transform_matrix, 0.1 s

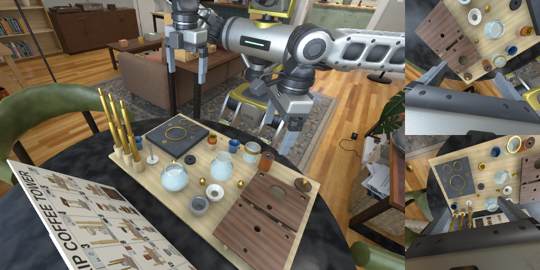R 397 -67 1080, 0 0 -100, -1 100 0, 110. L 385 230 1005, 0 0 -100, -75 -66 0, 110. Base. Camera 792 312 1296, -61 -47 -64, -64 77 4
right matrix: -1.000 -0.010 0.001 0.397 -0.010 1.000 0.001 -0.067 -0.001 0.001 -1.000 1.080; gripper: 0.110
left matrix: 0.658 -0.753 0.001 0.385 -0.753 -0.658 0.001 0.230 0.000 -0.001 -1.000 1.005; gripper: 0.110
base: 0.000 0.000 0.000

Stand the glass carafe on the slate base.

right matrix: -0.994 -0.107 0.001 0.398 -0.107 0.994 0.001 -0.039 -0.001 0.000 -1.000 1.047
left matrix: 0.655 -0.756 0.001 0.385 -0.756 -0.655 0.000 0.230 0.000 -0.001 -1.000 1.005
